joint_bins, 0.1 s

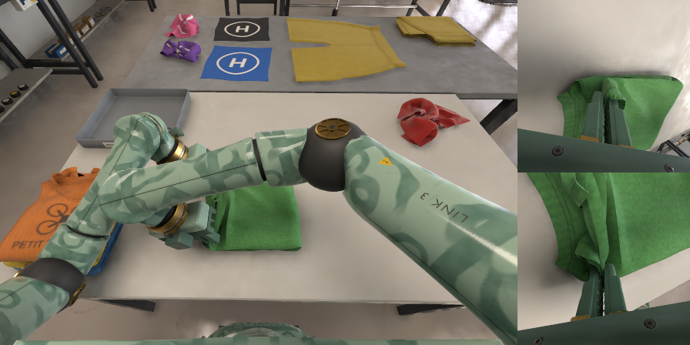R joints 85 -23 -105 74 128 -127 144, 329 101 39, 1 -41 -91, 0 -91 41, 4. L joints 34 21 -24 102 100 -119 -102, 469 107 39, 0 -56 -83, 1 -83 56, 4. Torso joints 290. Base. Head 0 54. Camera 159 0 516, 59 0 -81, 0 -100 0

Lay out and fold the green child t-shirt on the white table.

128 128 128 128 128 128 128 45 128 128 128 128 128 128 128 33 128 128 128 128 128 128
